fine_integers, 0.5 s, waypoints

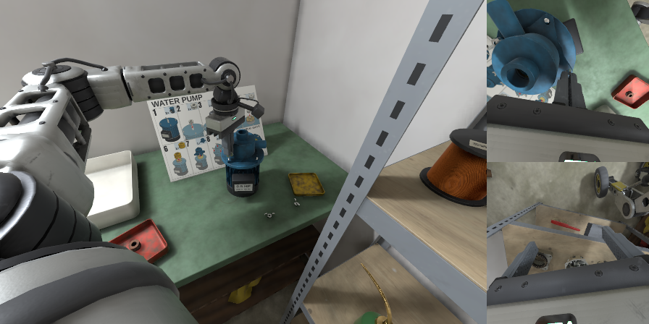R 13 -457 46, 0 0 -100, 0 100 0, 110. L 436 377 193, 0 0 -100, -99 -13 0, 2. Base. Head 39 39. Camera 107 54 519, 60 49 -63, 63 -78 0
1319,-45666,4634,-12,31415,1,11000,43622,37716,19318,23632,-20679,17,215,0,0,0,6811,6790

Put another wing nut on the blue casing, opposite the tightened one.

1318,-45666,4634,-13,31414,0,11000,43610,37678,18297,22173,-22253,41,48,-14,1,0,6807,6789
